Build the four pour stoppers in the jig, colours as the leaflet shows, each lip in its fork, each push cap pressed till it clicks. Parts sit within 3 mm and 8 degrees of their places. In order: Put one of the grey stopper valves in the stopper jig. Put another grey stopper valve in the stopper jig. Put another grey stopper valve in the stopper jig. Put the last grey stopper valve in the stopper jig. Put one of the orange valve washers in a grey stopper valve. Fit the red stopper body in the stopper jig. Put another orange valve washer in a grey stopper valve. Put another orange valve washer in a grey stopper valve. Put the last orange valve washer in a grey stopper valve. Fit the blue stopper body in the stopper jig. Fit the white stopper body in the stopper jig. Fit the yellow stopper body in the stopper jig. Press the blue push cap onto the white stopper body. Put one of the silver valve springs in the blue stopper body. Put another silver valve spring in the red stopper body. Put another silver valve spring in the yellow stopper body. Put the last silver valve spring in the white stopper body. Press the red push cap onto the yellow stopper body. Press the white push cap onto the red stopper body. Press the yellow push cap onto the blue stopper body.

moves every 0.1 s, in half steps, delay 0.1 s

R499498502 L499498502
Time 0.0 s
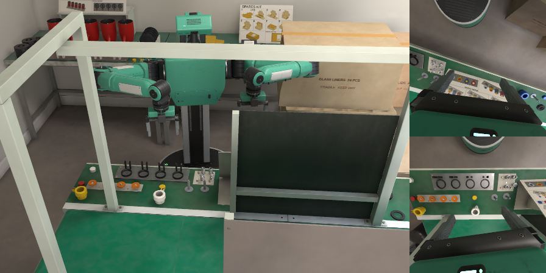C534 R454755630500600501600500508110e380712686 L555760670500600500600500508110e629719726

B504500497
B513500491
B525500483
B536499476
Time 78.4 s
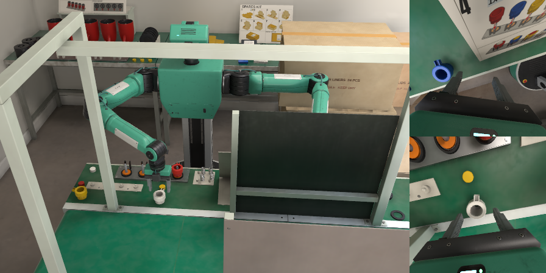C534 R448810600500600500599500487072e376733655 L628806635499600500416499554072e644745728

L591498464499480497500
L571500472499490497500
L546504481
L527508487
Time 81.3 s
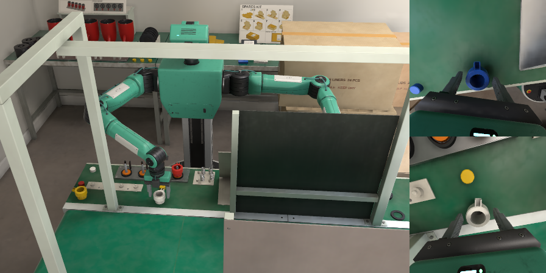C534 R447819600500600500599500487072e376738655 L649818627500600500410500543072e644745719

R497498501500500500460 L499496502500500500460
R499498502500502500460 L499496502500500500460
R499498502500500500460 L499496502500500500460
R499498502500500500460 L499496502500500500490
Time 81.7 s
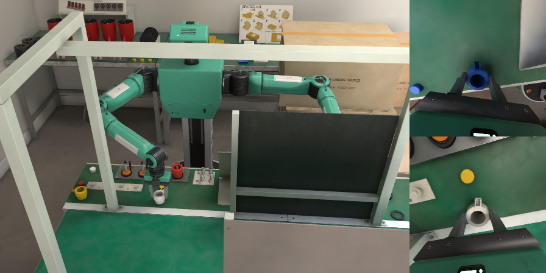C534 R447819600500600500599500486052e376738655 L649818627500600500410500543052e644745719

R499498502500500500490 L499496502500500500490
R499498502500500500490 L497498501500500500490
R499498502498500499490
hold
hold
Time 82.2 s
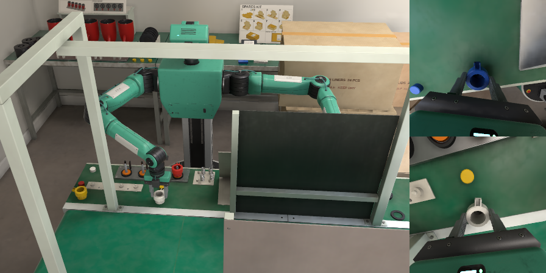C534 R447819600500600500599500486052e376738655 L649818627500600500410500543052e644745719

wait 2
R497484501 L498484504
R496466503 L498466504
R493442510 L491442504498502499500
R485426519 L475426509500504500500
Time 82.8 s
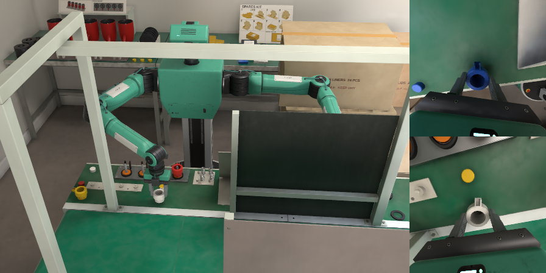C534 R447815600500600499599500486052e375736656 L649815627500600500410500543052e644745719

R461426540503496499500 L443430518500516500500
R438442562503490499500e432462548 L416448526500532500500
R422464581500488500500 L402468532500550500500
R413478592500484500500 L397484532500566500500
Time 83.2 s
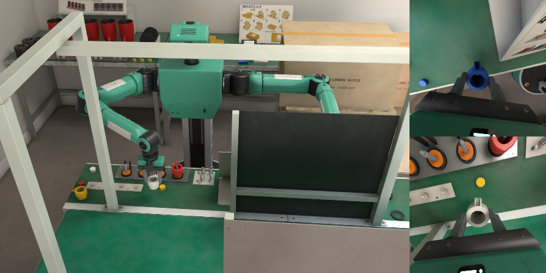C534 R439801608500600500599500490052e365728663 L638801630500600500416501554052e644744724

R410486595502484501500 L403494531502574501500
R410490595502484501500 L408496529502576501500
R414490591502484501500 L411496528502574501500
R420490584502486501500e432506591 L411496528500574500500e499506488
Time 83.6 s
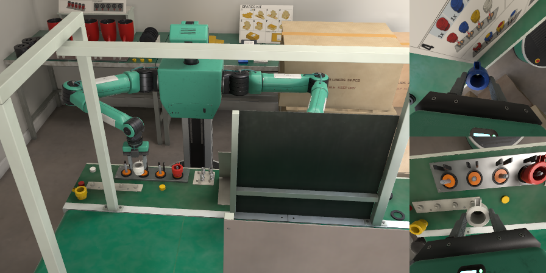C534 R420797629500600499600500502052e344727682 L617799637501600500456501590052e644744726

R432494570502490501500e449504580 L410494525500576500500e499506481
R445498557502494501500 L411494523500576500500
R462502539 L410496521502574501500
R475504526502498501500 L409496518502574501500
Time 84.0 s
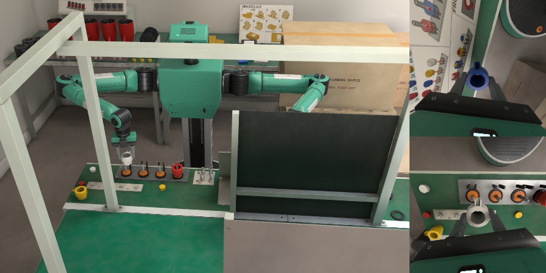C534 R405795644500600499600500510052e332728700 L597798642501600499512500599052e644745723

R488506514 L409496514502576501500
R495508504 L409494509502576501500
R499506502 L410494505499574502500
R499504502e501500498 L409494502499574502500e478482421
